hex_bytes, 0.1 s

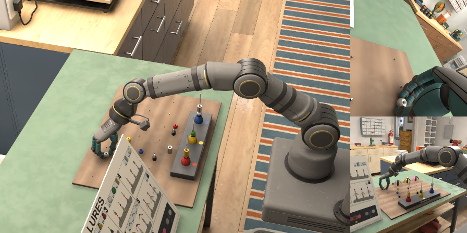R -169 1212 1171, 0 100 0, -89 0 -45, 11, tips 12 27 105, 20 52 105, 5 50 105. Base. Camera 1232, 2 67 74, 100 -3 0

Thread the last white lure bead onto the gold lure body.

800800800800800800F628008008008007E7801800800800800800800
